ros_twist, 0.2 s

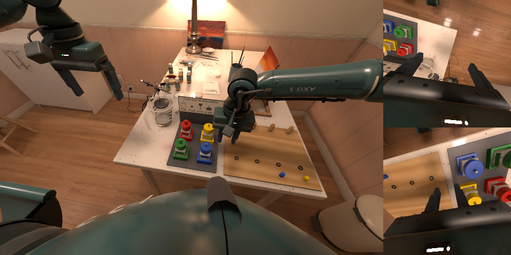R 419 -59 105, 1 0 -100, 2 100 0, 34. L 390 314 271, 0 0 -100, 0 100 0, 110. Base. Camera 107 13 492, 66 11 -74, 16 -99 0

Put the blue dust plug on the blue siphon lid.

right_twist: {linear: {x: -0.054, y: -0.209, z: -0.046}, angular: {x: 0.00, y: 0.00, z: 0.00}}
right_gripper: {position: 0.034}
left_twist: {linear: {x: 0.000, y: 0.000, z: 0.000}, angular: {x: 0.00, y: 0.00, z: 0.00}}
left_gripper: {position: 0.110}
cmd_vel: {linear: {x: 0.000, y: 0.000}, angular: {z: 0.00}}
